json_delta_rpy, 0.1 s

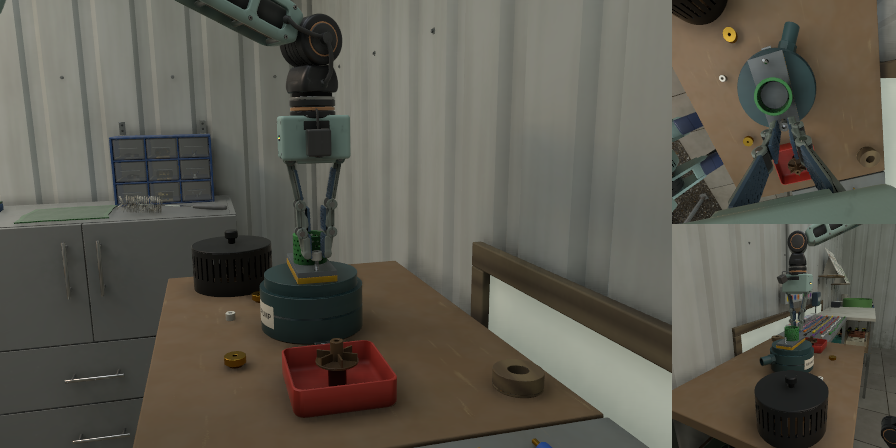R 559 133 146, 0 0 -100, 100 -2 0, 15. Camera 409 -653 326, 22 96 -19, 97 -23 -2

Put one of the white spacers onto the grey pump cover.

{"arm": {"position": {"x": 0.1, "y": 0.1, "z": -2.8}, "grip": 0.07}}
